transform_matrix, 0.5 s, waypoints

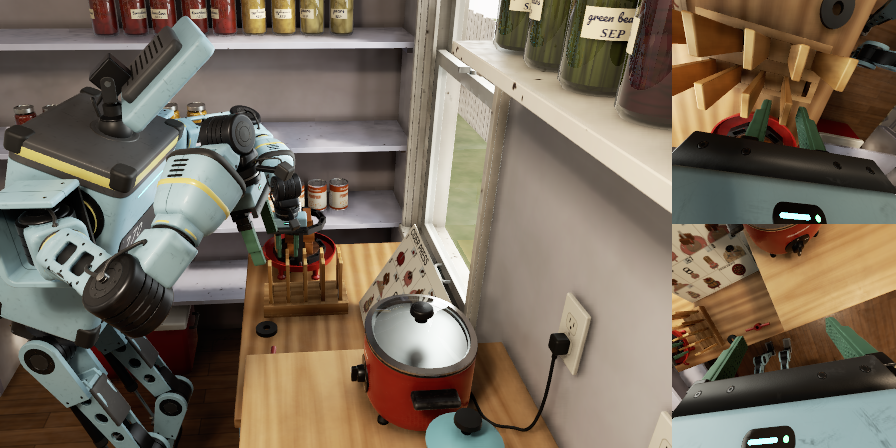R 443 -234 490, 26 0 -97, 0 -100 0, 110. L 396 290 163, -1 0 -100, -98 -17 1, 35. Base. Camera 638 -1146 1004, -6 89 -46, 100 8 1
right matrix: 0.966 0.001 0.259 0.443 0.001 -1.000 0.000 -0.234 0.259 0.000 -0.966 0.490; gripper: 0.110
left matrix: 0.173 -0.985 -0.006 0.396 -0.985 -0.173 0.002 0.290 -0.003 0.005 -1.000 0.163; gripper: 0.035
base: 0.000 0.000 0.000

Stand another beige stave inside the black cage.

left matrix: 0.173 -0.985 -0.002 0.396 -0.985 -0.173 -0.006 0.288 0.005 0.003 -1.000 0.163; gripper: 0.000
